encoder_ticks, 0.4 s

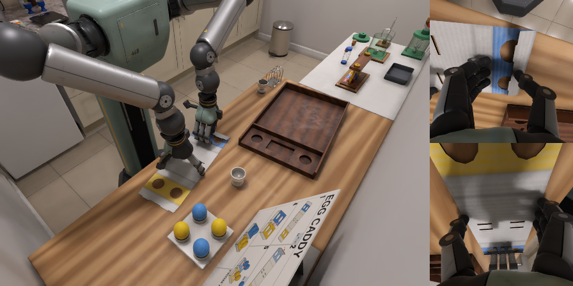R joints -55 138 38 119 -46 16 -25, 456 -218 898, -4 17 -99, -100 -10 2, 122, tips 0 -71 145, 23 69 146, 0 69 147, -23 69 147. L joints 109 0 -114 100 -63 15 103, 448 -57 905, 0 -1 -100, -7 100 -1, 42, tips 0 33 145, 23 -27 146, 0 -27 146, -23 -27 147. Torso joints 708. Base. Camera 845 -617 1579, -38 58 -72, 83 55 0
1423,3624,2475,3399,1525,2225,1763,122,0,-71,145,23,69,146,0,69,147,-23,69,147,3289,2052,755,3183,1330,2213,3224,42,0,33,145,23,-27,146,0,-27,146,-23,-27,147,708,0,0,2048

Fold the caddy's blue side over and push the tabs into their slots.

1410,3619,2470,3398,1536,2212,1757,107,0,-62,148,23,51,151,0,69,147,-23,69,147,3262,2128,766,3236,1394,2154,3211,42,0,32,145,23,-27,147,0,-28,146,-23,-28,147,707,0,0,2048
